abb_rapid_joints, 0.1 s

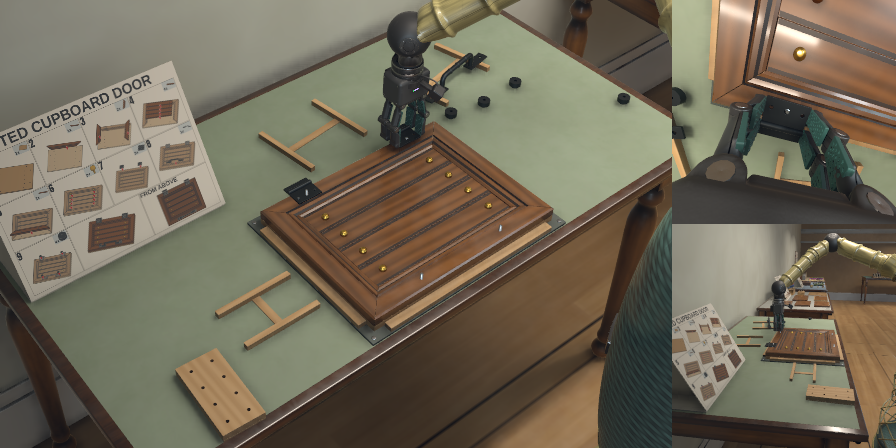R joints 132 54 19 96 -66 -55 47, 718 -530 61, 0 0 -100, 46 89 0, 55. Torso joints 609. Base. Camera 200 982 1361, 29 -65 -70, -91 -41 1
MoveAbsJ [131.7,54.0,18.9,96.3,-65.9,-55.2,47.2], vmax, fine, tool0;
g_MoveTo 55.2;
Set_torso [609.2];
Set_base [0.0,0.0,0.0];

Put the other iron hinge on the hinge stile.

MoveAbsJ [131.4,54.0,19.0,96.3,-66.1,-54.9,47.3], vmax, fine, tool0;
g_MoveTo 43.8;
Set_torso [607.9];
